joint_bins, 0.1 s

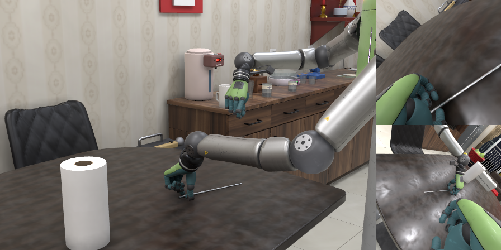R joints 30 67 -37 101 102 -69 -62, 450 -318 167, 0 1 -100, 18 98 1, 16, tips 17 25 106, 17 69 107, 6 43 74, -10 40 66, -21 39 59. L joints 40 16 -52 66 52 -49 -21, 602 32 -4, 0 -1 -100, -62 78 0, 8, tips 17 -30 106, 18 -63 108, 6 -44 74, -10 -40 66, -21 -39 60. Camera 403 1283 522, 14 -96 -23, -99 -15 0

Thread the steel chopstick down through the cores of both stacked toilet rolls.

128 128 128 128 128 128 128 42 128 128 128 128 128 128 128 128 128 128 128 128 128 128 128 128 128 128 128 128 128 128 13 128 127 128 128 129 128 128 128 128 128 128 128 128 128 128
